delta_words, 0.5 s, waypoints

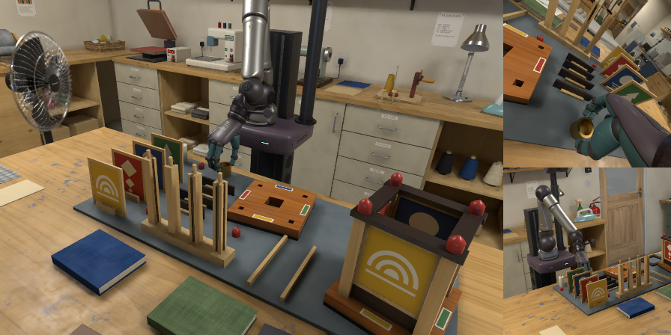R -60 446 929, 0 100 1, -71 1 -70, 45, tips 15 17 124, 23 77 125, 6 77 125, -10 40 66, -21 39 60. Base. Camera 493, 2 44 90, 100 -5 0

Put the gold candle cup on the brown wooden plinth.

R close 14t500505500i500494500m500491500r500500499l500500500 B500500500
